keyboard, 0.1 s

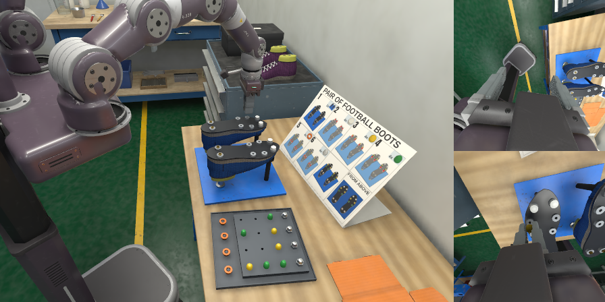R 92 525 922, 0 100 1, 19 0 -98, 14. L -285 333 984, 0 100 0, 99 0 -16, 94. Base. Camera 724, 2 62 79, 100 -3 0

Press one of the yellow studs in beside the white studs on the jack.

R> x14
